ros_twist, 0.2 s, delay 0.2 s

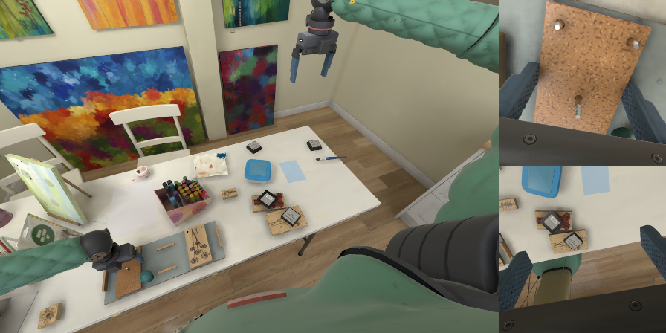R 672 -442 549, 0 0 -100, 0 -100 0, 110. L 478 339 34, 0 0 -100, 1 -100 0, 84. Base. Camera 134 -28 832, 61 -23 -76, -35 -94 0

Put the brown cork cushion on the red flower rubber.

right_twist: {linear: {x: 0.000, y: 0.000, z: 0.000}, angular: {x: 0.00, y: 0.00, z: 0.00}}
right_gripper: {position: 0.110}
left_twist: {linear: {x: 0.000, y: 0.000, z: 0.000}, angular: {x: 0.00, y: 0.00, z: 0.00}}
left_gripper: {position: 0.102}
cmd_vel: {linear: {x: 0.000, y: 0.000}, angular: {z: 0.00}}
